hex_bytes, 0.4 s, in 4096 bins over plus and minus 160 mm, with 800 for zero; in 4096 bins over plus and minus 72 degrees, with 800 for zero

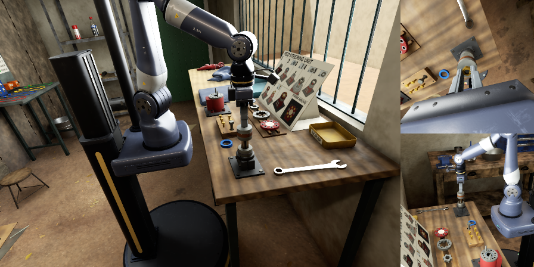R 102 310 608, 0 100 0, -12 0 -99, 19. Base. Camera 491, -6 48 87, 99 12 0

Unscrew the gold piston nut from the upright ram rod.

7FA7FE7FB7FF8005C8FF3800800800
